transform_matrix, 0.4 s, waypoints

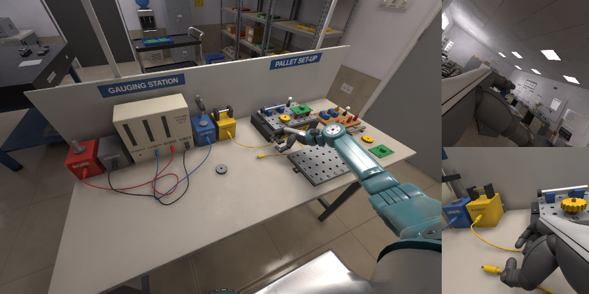R 520 -424 45, 12 76 -64, 99 -17 -2, 12, tips 18 27 106, 17 66 108, 7 43 74. L 142 417 633, 99 12 -4, 10 -92 -37, 96, tips 15 12 123, 21 -106 124, 4 -106 125. Base. Head -22 45. Camera 134 -31 543, 66 -27 -71, -38 -93 0
right matrix: 0.124 0.985 0.119 0.520 0.627 -0.170 0.760 -0.424 0.769 -0.019 -0.639 0.045; gripper: 0.012; thumb: 0.018 0.027 0.106; index: 0.017 0.066 0.108; middle: 0.007 0.043 0.074
left matrix: 0.084 0.096 0.992 0.142 -0.364 -0.924 0.120 0.417 0.928 -0.371 -0.043 0.633; gripper: 0.096; thumb: 0.015 0.012 0.123; index: 0.021 -0.106 0.124; middle: 0.004 -0.106 0.125
base: 0.000 0.000 0.000
head: -0.388 0.784

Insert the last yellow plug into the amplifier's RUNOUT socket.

right matrix: 0.066 0.995 0.074 0.514 0.626 -0.099 0.774 -0.429 0.777 -0.005 -0.629 0.041; gripper: 0.013; thumb: 0.017 0.027 0.106; middle: 0.007 0.044 0.074
left matrix: 0.084 0.096 0.992 0.142 -0.364 -0.924 0.121 0.417 0.928 -0.371 -0.043 0.633
